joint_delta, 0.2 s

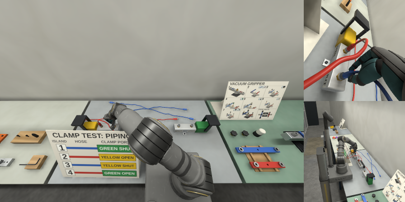R joints -79 34 -34 101 -112 -27 110, 354 422 101, 2 -1 -100, 38 93 0, 3, tips 5 27 104, 14 45 104, 5 39 54. Torso joints 582. Base. Camera 17 158 701, 66 0 -75, -1 -100 0

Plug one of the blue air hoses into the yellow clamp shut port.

R510507513501518506481497t510527490i504480489m500500500 B500500500
